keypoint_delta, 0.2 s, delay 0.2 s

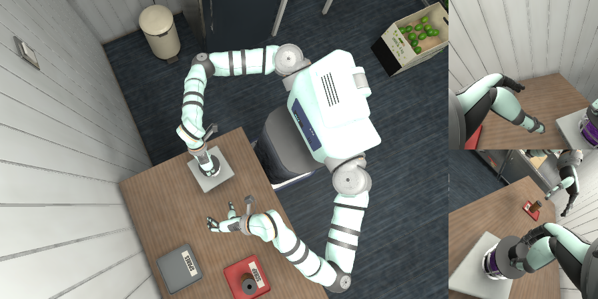R -66 985 148, 2 100 4, 32 4 -95, 26, tips 12 18 104, 18 57 105, 3 56 105. L -24 922 -26, -35 81 47, 80 0 60, 77, tips 13 6 104, 18 -82 106, 4 -86 106. Camera 1154, -1 98 20, 100 1 0

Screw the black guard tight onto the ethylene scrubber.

R499498512497504484500496475t500499500i500501500m500501500 L500500499503500503496500498t500500500i500496498m500500499
